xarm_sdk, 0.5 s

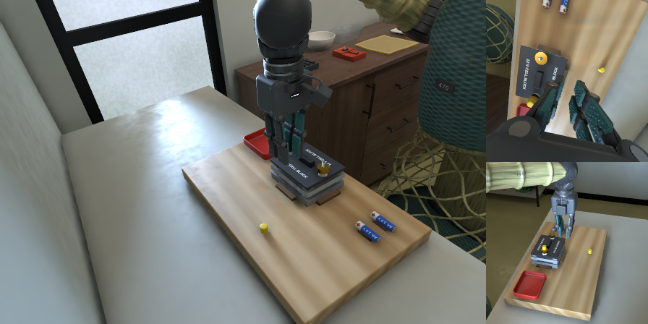R 768 145 163, 1 0 -100, 98 19 1, 21. Camera 982 590 504, -22 -77 -60, -93 35 -11
arm.set_servo_cartesian([767.9, 145.4, 162.9, 179.3, -0.1, 100.7])
arm.set_gripper_position(157)

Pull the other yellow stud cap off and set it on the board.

arm.set_servo_cartesian([716.0, 94.3, 162.8, 179.8, 0.2, 100.7])
